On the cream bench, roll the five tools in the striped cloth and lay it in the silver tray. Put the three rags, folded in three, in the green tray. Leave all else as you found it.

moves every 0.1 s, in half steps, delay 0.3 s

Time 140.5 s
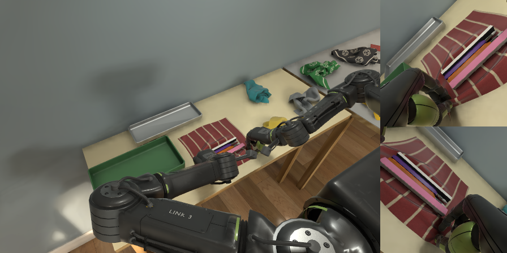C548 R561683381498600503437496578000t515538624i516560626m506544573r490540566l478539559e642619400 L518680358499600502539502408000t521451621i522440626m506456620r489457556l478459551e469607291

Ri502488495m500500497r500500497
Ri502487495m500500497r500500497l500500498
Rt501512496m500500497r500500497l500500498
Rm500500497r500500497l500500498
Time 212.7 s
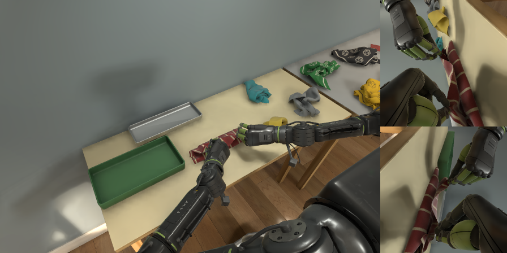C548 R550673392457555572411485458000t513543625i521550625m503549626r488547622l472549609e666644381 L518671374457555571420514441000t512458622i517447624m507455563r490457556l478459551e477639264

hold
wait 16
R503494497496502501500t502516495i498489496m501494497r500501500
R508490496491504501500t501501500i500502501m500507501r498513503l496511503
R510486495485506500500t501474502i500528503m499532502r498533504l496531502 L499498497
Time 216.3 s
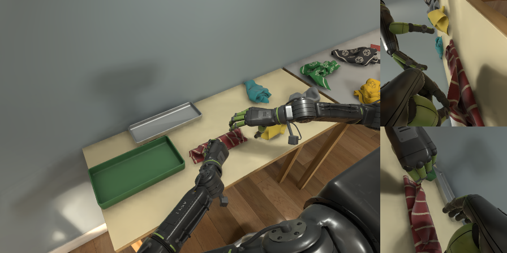C548 R551666391472593523406469514088t515495624i521598625m504598625r487598622l473595607e662641385 L517671374457555571420514441000t512458622i517447624m507455563r490457556l478459551e477638263

R492496504474520502500
R492496506476520503500 L499498497
R492496506479520502500
R492496504481522500500 L501500498
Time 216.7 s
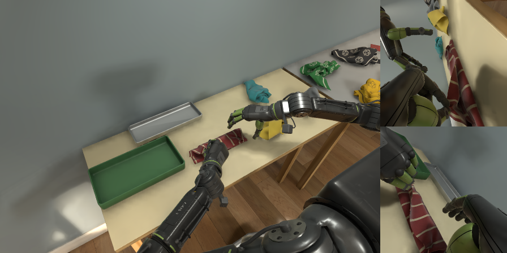C548 R549665391472596505410472534088t515495624i521598625m504598625r487598622l473595607e660642386 L517671374457555571420514441000t512458622i517447624m507455563r490457556l478459551e477638263

R491498503481524500500 L501500498
R490498505485524500500
R489498503488524498500e475508500 L499498497
R487504502489524496500
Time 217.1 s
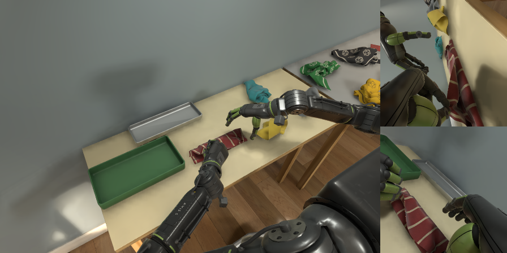C548 R547665392471596494418479552088t515495624i521598625m504598625r487598622l473595607e656644385 L516671374457555571420514441000t512458622i517447624m507455563r490457556l478459551e477638262

R482510505489526494500 L499498497
R477514505490528493500 L499500497
R475518505490528491500 L499500497
R477518505491524489500
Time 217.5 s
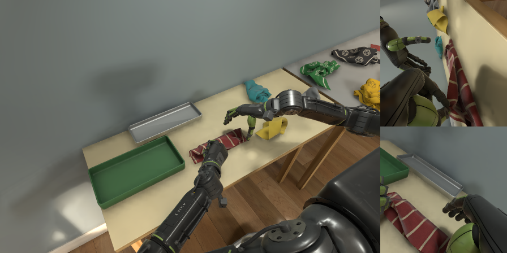C548 R544665393472595489429487569088t515495624i521598625m504598625r487598622l473595607e650647384 L516671373457555571420514441000t512458622i517447624m507455563r490457556l478459551e476638262

R481516507492520491500 L501498498
R486512504495516494500 L501498498
R491508501497510495500 L501498498
R496502499499506497500
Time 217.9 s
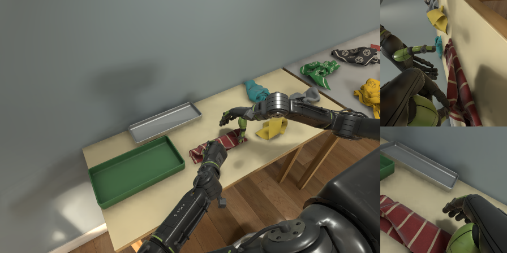C548 R539670395476596487443497582088t515495624i521598625m504598625r487598622l473595607e639650383 L515672373457555571420514441000t512458622i517447624m507455563r490457556l478459551e476637262

hold
hold
hold
R503500499t500496500i500503500m500504500r500505500l499506497
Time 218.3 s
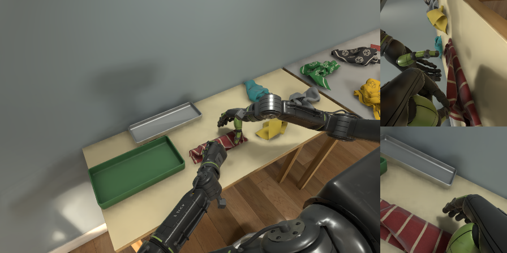C548 R537672395478597486449500586088t515495624i521598625m504598625r487598622l473595607e633650382 L515672373457555571420514441000t512458622i517447624m507455563r490457556l478459551e476637261

R505502497
R506506495i500503500l499506497
R506508495502498501500
R506510495
R505512497
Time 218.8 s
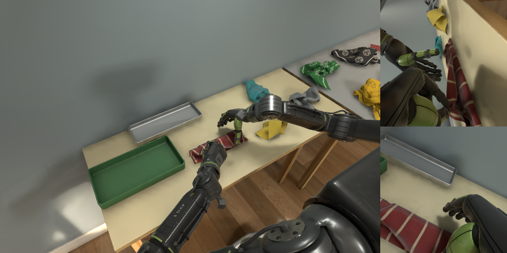C548 R537672395478597487449500586095t515492624i521601625m504602625r487603622l473597606e634651382 L515672373457555571420514441000t512458622i517447624m507455563r490457556l478459551e476637261

R503514499
R503516499
R503516499
R503516499
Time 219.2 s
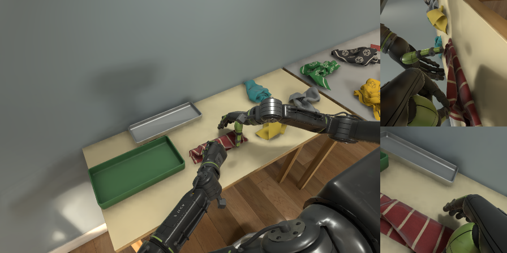C548 R538675394478597487448499585096t515491624i521602625m504602625r487603622l472599605e635652381 L515672373457555571420514441000t512458622i517447624m507455563r490457556l478459551e476637261

R503514499
R502514501
R502514501
R503512499
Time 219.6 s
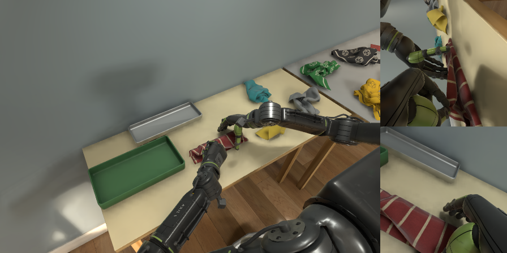C548 R538678394478597487448500585096t515491624i521602625m504602625r487603622l472599605e636653380 L515672373457555571420514441000t512458622i517447624m507455563r490457556l478459551e476637261

R503508499
R501504498
hold
hold
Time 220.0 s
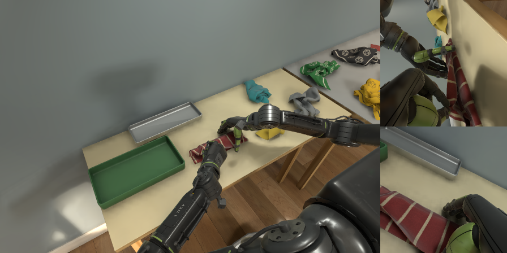C548 R538682394478597487448500585096t515491624i521602625m504602625r487603622l472599605e637654379 L515672373457555571420514441000t512458622i517447624m507455563r490457556l478459551e476637261

R502500501r501499499
hold
Rt500505500i500495500m500496500r500495500l500499500
Rt500505501i500497501m500499500
Rt500509502i500495501m500497500
Rt500514502i499493501m500495501
Rt500514502i499492501m500494501
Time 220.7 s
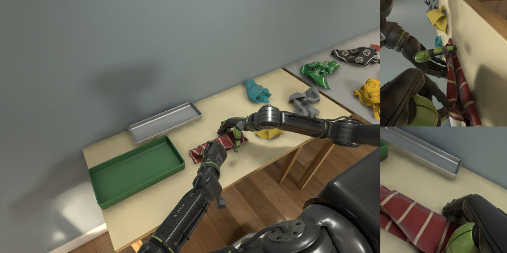C548 R538682394478597487448499585093t515493624i521601626m504602625r488601621l473598606e637654378 L515672373457555571420514441000t512458622i517447624m507455563r490457556l478459551e476637261

Rr500494500l499500500
Rt500500499i500500499m500497500
Rt500500499i501500500r500496500
Rt500502499i500499500m499497500r500498500l499501500
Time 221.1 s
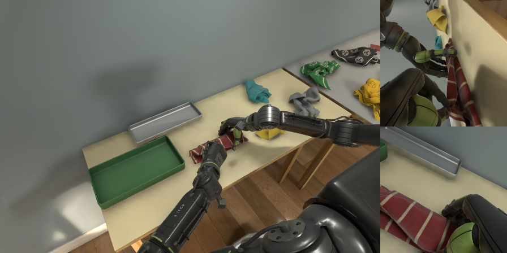C548 R538682394478597487448499585077t515504626i521594627m504599625r487599621l473595607e637654378 L515672373457555571420514441000t512458622i517447624m507455563r490457556l478459551e476637261

Rt500505500i500497500m499496500r500497500l499500500
Rt500504500i500496500m500495500r500496500
Rt500504499i500496499m500495500r500496500l500498501
Rt500504499m500495500r500496500
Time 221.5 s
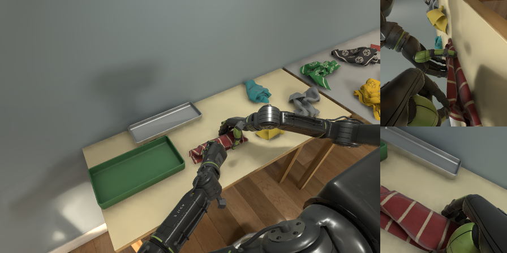C548 R538682394478597487448499585069t516510626i521591627m505596625r488594621l473592608e637654378 L515672373457555571420514441000t512458622i517447624m507455563r490457556l478459551e476637261

Rt500504499i500496499m500495500r500495500l501496501
Rt500508498i500493499m500491499r500491500l501492501
Rt500509498i500491499m500490499r500490500l500491500
Rt500510498i500491499m500491500r500490500l500492500
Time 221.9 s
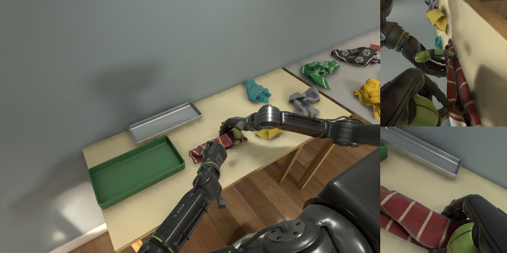C548 R538682394478597487448499585059t516515625i521586626m504592625r488591621l472591608e637654378 L515672373457555571420514441000t512458622i517447624m507455563r490457556l478459551e476637261

Rt500507499i500491500m500493501r500492500l500494500
Rt500502500i500494500m500496501r500494500l500495500
Rt500502500i500494500m500496500r500495500l500496500
Rt500504500i500494500r500496500l500497500
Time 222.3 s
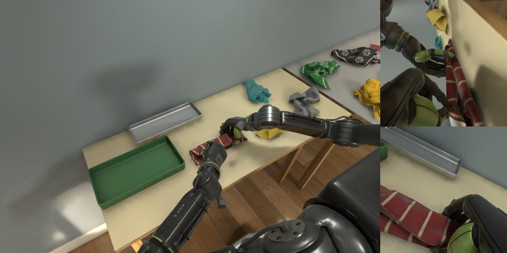C548 R538682394478597487448499585047t515520624i521582625m504582624r488581621l473581609e637654379 L515672373457555571420514441000t512458622i517447624m507455563r490457556l478459551e476637261

Rm500497500r500496500l500498500
Ri500494499l500498500
Rt500506499m500497499r500497500l500498500
Ri500494499r500497500
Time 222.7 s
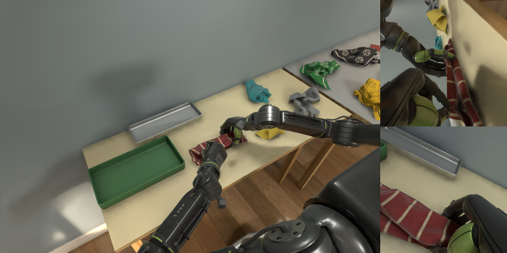C548 R538682394478597487448499586044t516519624i521579625m504578625r488575621l473576609e637654379 L515672373457555571420514441000t512458622i517447624m507455563r490457556l478459551e476637261

hold
hold
Rl500499500
Ri500495500m500498500
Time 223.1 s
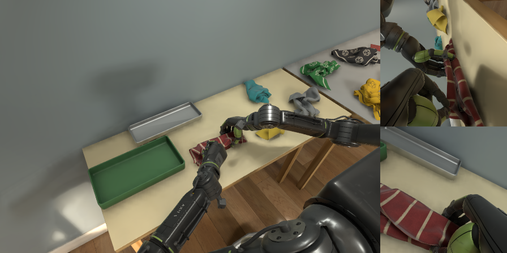C548 R538682394478597487448500586042t516520624i521577625m504576625r488573622l473573609e637654379 L515672373457555571420514441000t512458622i517447624m507455563r490457556l478459551e476637261

hold
R503498499
Rt500505500r500498500
Rt500506500i500494500m500498500r500498500l500499500
R501500498t500507499i500494499m500498500
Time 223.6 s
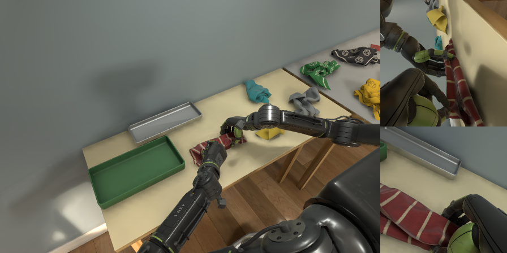C548 R538682395478597487448500586040t516521624i521577625m504575625r488572622l473572609e637654379 L515672373457555571420514441000t512458622i517447624m507455563r490457556l478459551e476637261

R503498499t500509499i500493499m500497500r500497500
Rt500511498i500492498m500496499l500499500
Ri500492499l500498500
Rt500512498i499492499m500496499r500498500
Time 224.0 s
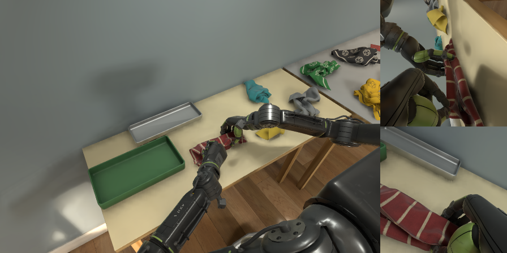C548 R538682395478597487448500586039t516521624i521575626m504574625r488571622l472572609e637654379 L515672373457555571420514441000t512458622i517447624m507455563r490457556l478459551e476637261

Rt500513497i499491499
Rt500511498i499493499m500498500r500499500l500501500
Rt500501500i500501500m500505500r500507500l500509501
Rt499488500i500511500m500513500r500513500l500516500
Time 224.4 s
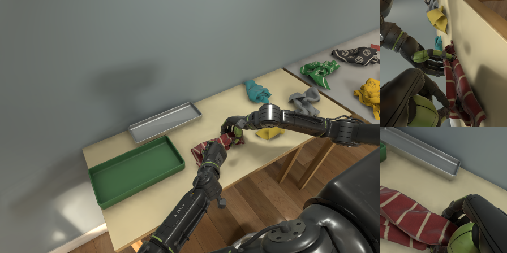C548 R538681395478597487448499586036t516522624i521574625m504572625r488570622l472570609e637654379 L515672373457555571420514441000t512458622i517447624m507455563r490457556l478459551e476637261

Rt499482500i500515500m500516500r500518499l501517499
Rt499481500i500514500
Rt500490500i500506500r500508499
Rt500497500r500503500
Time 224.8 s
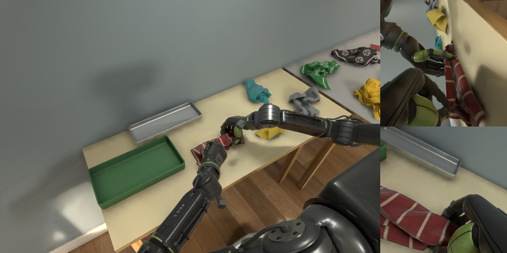C548 R538682395478597487448500586048t516517624i521580626m504581625r488579622l472582610e637654379 L515672373457555571420514441000t512458622i517447624m507455563r490457556l478459551e476637261

Rl500501500
Rt500501500
Rl499502500
hold
hold
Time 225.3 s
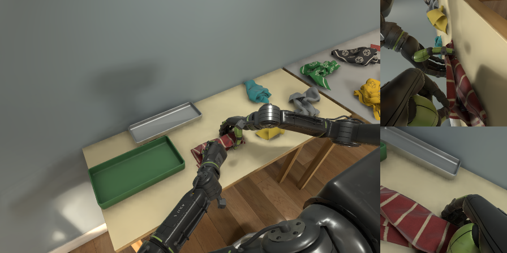C548 R538682395478597487448500586071t515504624i521589626m504589625r488590621l473590609e637654379 L515672373457555571420514441000t512458622i517447624m507455563r490457556l478459551e476637261

hold
R501498496 L502496501498500499500
R500496494 L502494501497500497500
R500490494 L501490503493500496500
R502482494 L499488502489500494500
R503476497 L498486506488500492500
